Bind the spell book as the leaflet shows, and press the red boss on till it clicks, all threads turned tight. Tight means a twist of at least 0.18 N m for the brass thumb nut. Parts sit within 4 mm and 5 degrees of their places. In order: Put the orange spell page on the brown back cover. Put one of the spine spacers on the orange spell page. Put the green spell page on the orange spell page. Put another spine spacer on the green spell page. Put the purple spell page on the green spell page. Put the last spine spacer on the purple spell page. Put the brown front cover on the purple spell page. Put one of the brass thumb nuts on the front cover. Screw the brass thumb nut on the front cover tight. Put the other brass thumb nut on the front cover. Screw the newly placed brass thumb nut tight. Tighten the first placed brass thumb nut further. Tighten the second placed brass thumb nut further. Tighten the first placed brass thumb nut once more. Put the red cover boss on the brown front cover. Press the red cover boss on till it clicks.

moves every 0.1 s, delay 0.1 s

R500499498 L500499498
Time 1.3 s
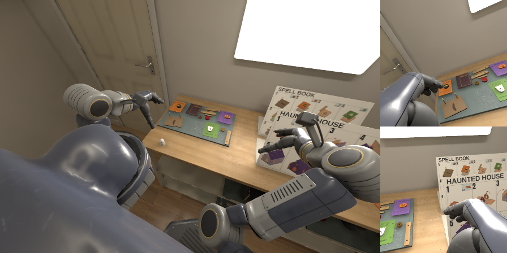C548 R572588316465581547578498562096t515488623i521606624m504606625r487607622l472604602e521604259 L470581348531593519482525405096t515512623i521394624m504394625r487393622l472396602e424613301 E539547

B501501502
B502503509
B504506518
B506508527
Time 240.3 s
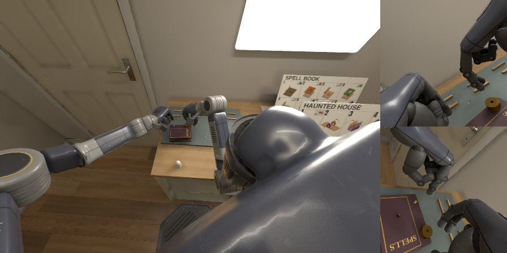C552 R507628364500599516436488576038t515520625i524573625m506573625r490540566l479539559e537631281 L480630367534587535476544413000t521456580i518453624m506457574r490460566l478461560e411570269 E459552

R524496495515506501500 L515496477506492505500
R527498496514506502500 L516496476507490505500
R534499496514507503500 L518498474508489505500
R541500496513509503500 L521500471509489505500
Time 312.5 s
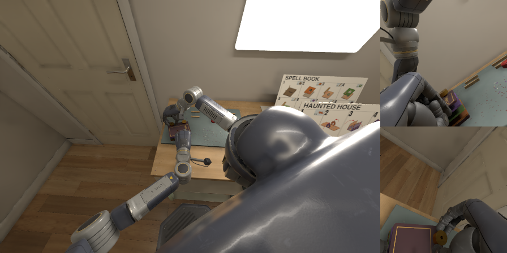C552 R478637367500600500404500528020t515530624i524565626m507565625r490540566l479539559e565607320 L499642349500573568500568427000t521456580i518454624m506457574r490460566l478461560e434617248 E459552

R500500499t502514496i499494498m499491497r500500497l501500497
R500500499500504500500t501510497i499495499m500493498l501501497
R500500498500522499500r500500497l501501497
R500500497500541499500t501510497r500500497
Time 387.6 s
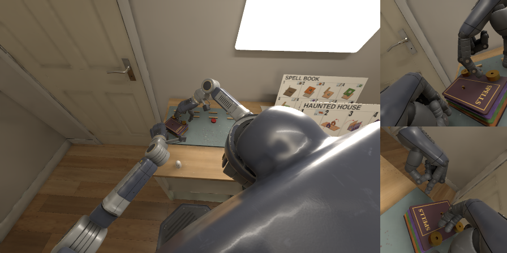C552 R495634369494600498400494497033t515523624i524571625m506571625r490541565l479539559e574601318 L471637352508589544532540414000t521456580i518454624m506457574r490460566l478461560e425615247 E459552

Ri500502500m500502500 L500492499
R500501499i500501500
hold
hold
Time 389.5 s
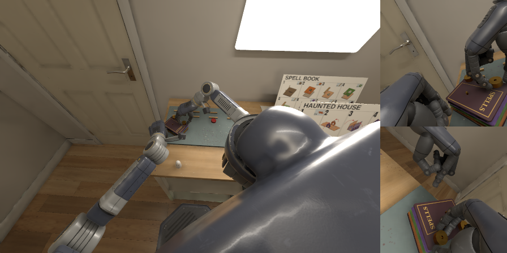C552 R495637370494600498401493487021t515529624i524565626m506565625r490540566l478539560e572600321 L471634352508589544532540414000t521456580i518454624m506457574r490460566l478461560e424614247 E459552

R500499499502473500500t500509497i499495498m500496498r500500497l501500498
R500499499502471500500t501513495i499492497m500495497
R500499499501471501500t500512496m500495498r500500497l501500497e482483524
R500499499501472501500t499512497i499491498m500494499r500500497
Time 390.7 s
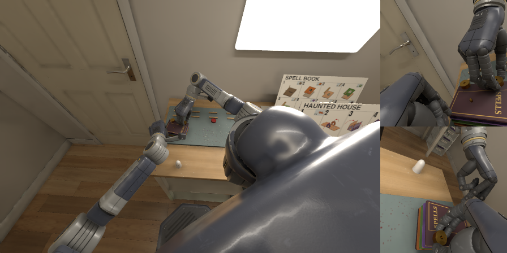C552 R495637370494600498433494426018t517530624i524564626m506562625r491541558l478541553e561591335 L471634352508589544532540414000t521456580i518454624m506457574r490460566l478461560e425614247 E459552

Rt500501500i500499500m500499500r500500501l500500501
Rt500499500i500501500m500501500
Rt500498500i500502500m500503500
Rt499497500i500504500m500504500
Rt499494500i500507500m500508500r500499501l500499501
Rt499492500i500508500m500509500r500499504l500500502
Rt499494500m500506500l500500503
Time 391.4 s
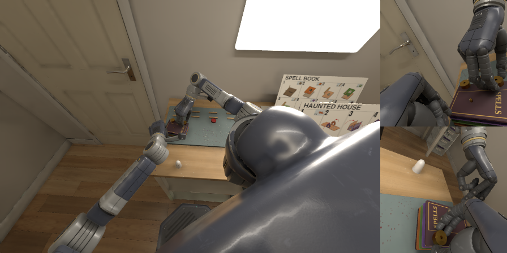C552 R495637370494600498433494426028t516526624i524570626m506569625r491540559l478540554e561591335 L471634352508589544532540414000t521456580i518454624m506457574r490460566l478461560e425614247 E459552

Ri499502500r500499503l500500503
Rr500500502
Rt499499500r500500502l500500502
R500498498r499501503l501499502
R500496498l501499502
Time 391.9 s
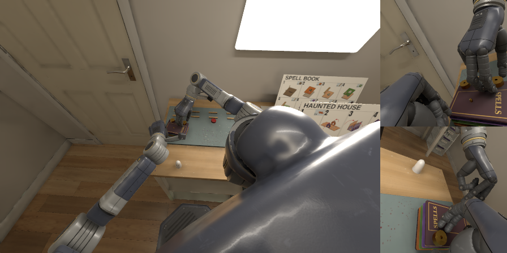C552 R495637370494600498433494426037t515521624i523573626m506573625r490540564l478540558e561591335 L471634352508589544532540414000t521456580i518454624m506457574r490460566l478461560e425614247 E459552

R500495499
R500495499
hold
R500498498
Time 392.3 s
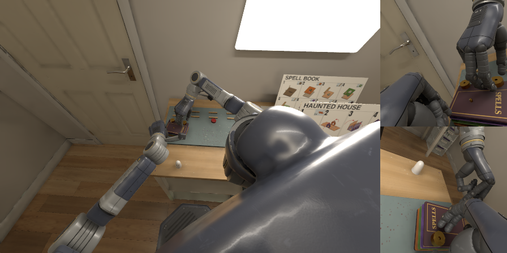C552 R495636370494600498433494426037t515521624i523573626m506573625r490540566l479539559e561590335 L471634352508589544532540414000t521456580i518454624m506457574r490460566l478461560e425614247 E459552

hold
hold
R501502498t500506500i500493500m501494500
R501505498
R501504498t500506499i500496499m500497499
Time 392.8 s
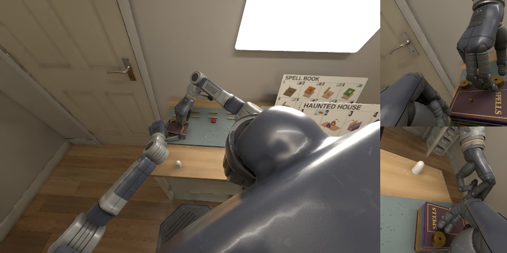C552 R496637369494600498433494426029t515524624i523568626m507569625r490540566l479539559e562591335 L471634352508589544532540414000t521456580i518454624m506457574r490460566l478461560e425614247 E459552

Rt500501500i500496500m500498500
Rt500503500i500495500m500496500
R500499499t500502501i500496500m500496501
Rt500503500i500496499m500496500
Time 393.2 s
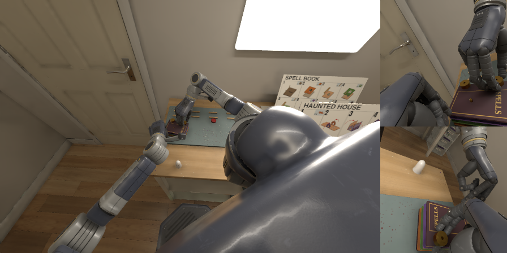C552 R496637369494600498433494426021t515528624i523564626m507565625r490540566l479539559e562591334 L471634352508589544532540414000t521456580i518454624m506457574r490460566l478461560e425614247 E459552

R500499499500498500500t500504500i500499500m500501500
R500499499501489500500t500504499i500497499m500497499
R500499499502478501500t501512497i499494499m500494498r500501498l500500498e483487514
R499499499502472501500t501518494i499490497m499489496r500500497
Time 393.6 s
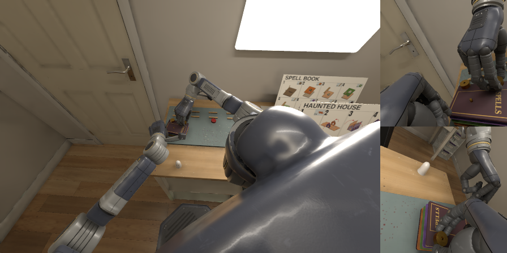C552 R496637369493600498447495415018t516530624i524562625m506564625r490540565l479539559e558589337 L471634352508589544532540414000t521456580i518454624m506457574r490460566l478461560e424614247 E459552

R499499499502471501500t501519494i498489497l501500497
R499499499501481500500t499520493i498488496m499490496r500500497
Rr500500497l501501497
R501499498t497519493
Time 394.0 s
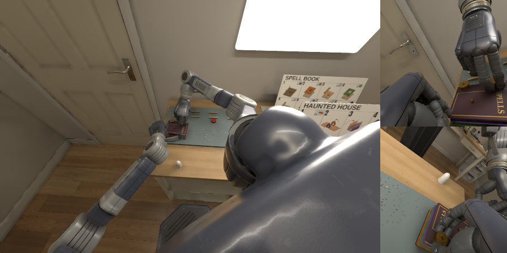C552 R496638370494600497472496404015t519531624i523562625m505562625r490540562l479539556e552585341 L471634352508589544532540414000t521456580i518454624m506457574r490460566l478461560e425614247 E459552

Rt496519493r500500497l500500498
Rl500500498
hold
Rt497514496i499492498m501494498r500500499
Rt499504499i500498499m500498499r500500501l500500501
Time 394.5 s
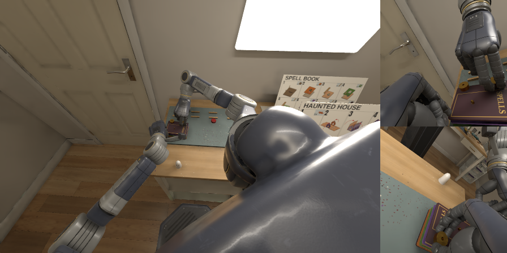C552 R496637370494600497472496404018t518529624i523563625m505563625r490540560l478540554e552585341 L471634352508589544532540414000t521456580i518454624m506457574r490460566l478461560e425614247 E459552

Rt500499500i500501500m500501500
Rt500498500i500502500m499502500
Rt500497500i500503500m500503500
Rt499496500i500505500m500505500
Rt498491500i500509500m501509500r500500502l501499502
Rt498493500i500508500r500501503l501499504
Rr500500504
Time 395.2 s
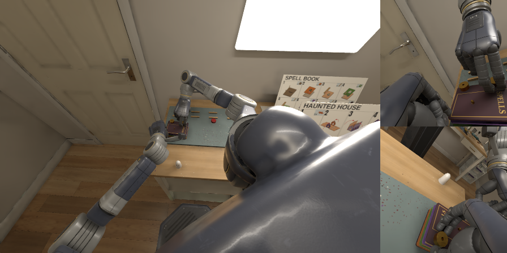C552 R496638370494600497472496404032t517523624i523570625m506570625r490540561l479539555e552585341 L471634352508589544532540414000t521456580i518454624m506457574r490460566l478461560e425614247 E459552

Rt499499500r500501503l500500503
Rr500500502
R500498499t499500500r500500502
R500496499l500500501
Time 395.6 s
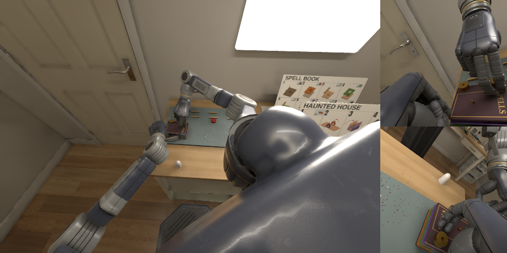C552 R496637370494600497472496404037t516520624i523573625m506573625r490540565l479539559e552585341 L471634352508589544532540414000t521456580i518454624m506457574r490460566l478461560e425614247 E459552

R500491498
R500488498
R500491498
hold
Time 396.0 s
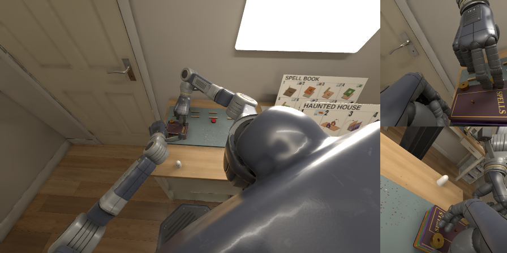C552 R496634369494600497472496404037t515520624i523573625m506573625r490540566l478539560e553584341 L471634352508589544532540414000t521456580i518454624m506457574r490460566l478461560e425614247 E459552

R500499499
hold
L499499499501501500500
L495500502505503500500
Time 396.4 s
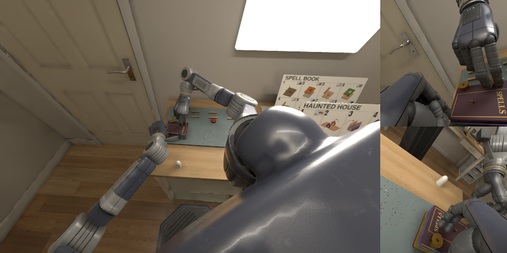C552 R496634370494600497472496404037t515520624i523573625m506573625r490540566l478539560e552584341 L471634352508589544531540414000t521456580i518454624m506457574r490460566l478461560e424614246 E459552

R501499499500503500500 L491501506508504500500
R501499499499518500500e514505494 L488503509509505500500
R501499498498533499500 L488505509509506500500
R501499498498539499500 L492508506509505501500
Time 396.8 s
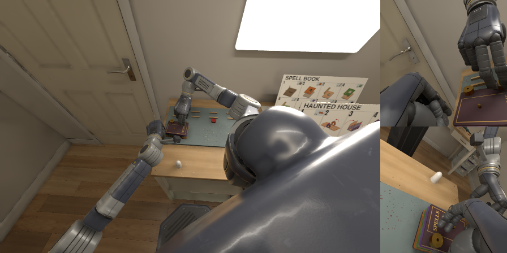C552 R496634370494600497448495415037t515520624i523573625m506573625r490540566l478539560e559587338 L467635356512583554525551417000t521456580i518454624m506457574r490460566l478461560e423616242 E459552

R500499499498539499500e528518477 L496510503509505501500
R500499499498539499500 L499511500
R500500498498536500500 L500510499
R500503498500522501500e514512483 L502506499
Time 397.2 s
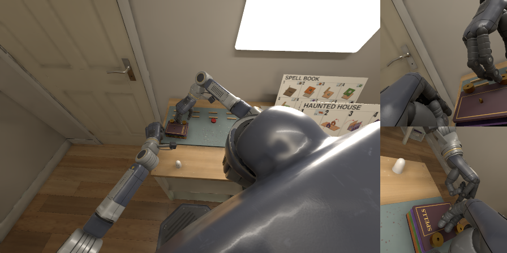C552 R496634370494600498410493457037t515520624i523573625m506573625r490540566l478539560e569595327 L466640358514579560521557421000t521456580i518454624m506457574r490460566l478461560e424619238 E459552

R500506499502507501500 L502504499
hold
hold
R500499498
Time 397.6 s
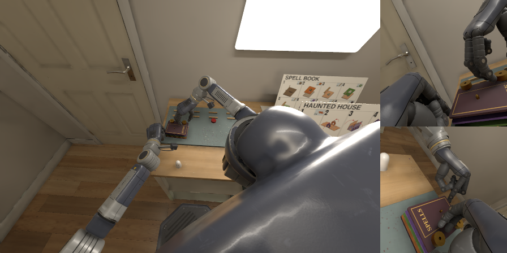C552 R496636370493600500407493463037t515520624i523573625m506573625r490540566l478539560e571597325 L466641358514579560521557421000t521456580i518454624m506457574r490460566l478461560e425620238 E459552

R500499498
hold
Ri500499500
R500501499t500509500i500491500m500491500
R500504499t500512500i500488500m500489500 L501499499
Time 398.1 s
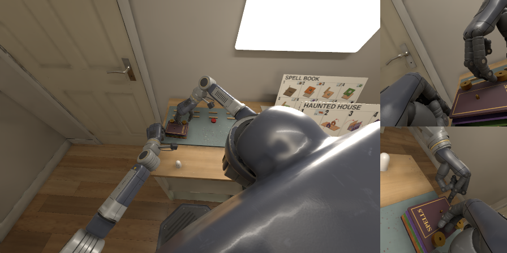C552 R496636370493600500408493462034t515522624i523571626m506572625r490540566l478539560e571597325 L466641358514579560521557421000t521456580i518454624m506457574r490460566l478461560e425620238 E459552

R500504499t500511500i500488500m500488500
R500502499t500504500i500494500m500495500 L501499498
Rt500503500i500496500m500495500 L501499498
Rt500504500
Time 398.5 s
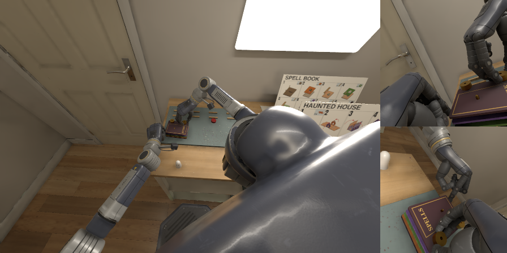C552 R496637370493600500408493462018t515529625i524562626m506563626r490540566l478539560e571597325 L467641358514579560521557421000t521456580i518453624m506457574r490460566l478461560e425620238 E459552

Rt500503499m500499499
Rt501515495i499492497m500492496r500500499l501500499
R501501499499513499500t499503499i500498499m500498499r500500501l501500500
R501500498498533499500t500510497i499494498m500494498r500500499l500500499
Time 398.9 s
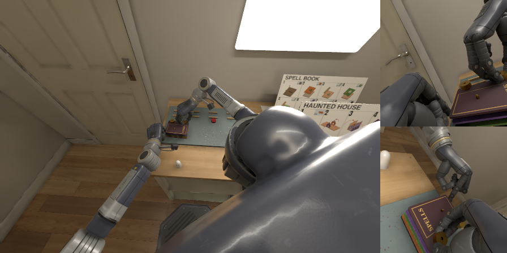C552 R496637370493600500405494470011t516534624i524559625m506560625r490540565l479539559e572598323 L467641358514579560521557421000t521456580i518454624m506457574r490460566l478461560e425620238 E459552

R501500497497547500500t501518494i498490496m500491496r500500497l500500498e517520464
R500500497497552500500t503525490i497486495m500487494
R499499498498540501500t503520493i497489496m500489495r500500497l501501497
R498499499499518501500t506515495i497493497m500490496r500500497
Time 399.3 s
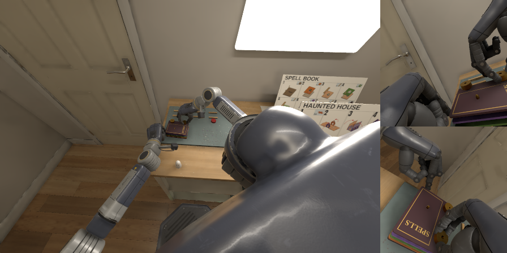C552 R496637370493600500407494536006t510537623i525555624m506561625r490540563l479539557e576607309 L466641358514579560521557421000t521456580i518453624m506456575r490460566l478461560e425620238 E459552

Ri497494498l501501498
R499500499500501500500t509514496i498495499m500491497r500500497l500500498
Rt509511497i498496499m500493497r500500497l500500498
Rt508508498i498497499m500494498l500500498 L502499499
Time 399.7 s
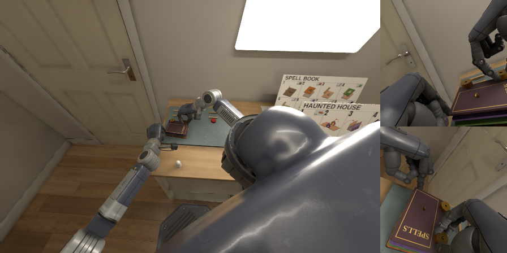C552 R496637370493600500409493540008t511536623i525556625m506561625r491540559l478540554e576607308 L466641358514579560521557421000t521456580i518453624m506456575r490460566l478461560e425620238 E459552

Rt506505499i499498499m500496498
Rt501502500i500499500m500498500r500500501l501500500 L502499499
Rt499500500i500500499m501500500l500500501
Rt500499500i500502500m501501500
